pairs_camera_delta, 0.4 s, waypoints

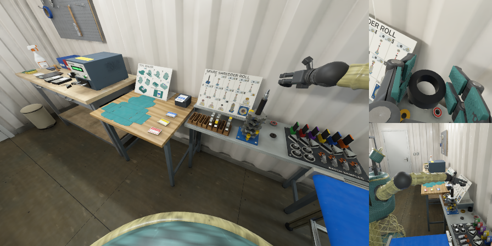R 572 -241 675, 13 -27 95, 99 9 -11, 58. Base. Camera 614, 0 -76 -64

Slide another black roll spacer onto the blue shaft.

position x=-113 y=+19 z=-42 rotation rx=+0.8 ry=+20.6 rz=+17.1 grip=-10 | base forward=+0 left=+0 turn_left=-0.1
